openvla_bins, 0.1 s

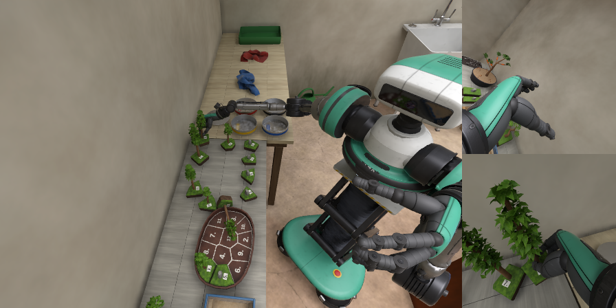R -161 -118 1316, -37 91 17, -80 -41 43, 1, tips 14 34 124, 17 56 125, 6 45 63, -10 41 57, -22 41 51. L 192 83 343, -95 -19 27, 32 -62 72, 96, tips 15 12 123, 21 -106 124, 4 -106 125, -13 -107 122, -28 -104 102. Base. Camera 1001, -5 -67 -74

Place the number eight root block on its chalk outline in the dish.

136 127 111 128 131 129 0 128 128 128 128 128 128 128 128 128 128 128 128 128 128 128 128 128 128 128 128 128 255 128 128 128 128 128 128 128 128 128 128 128 128 128 128 128 128 128 128
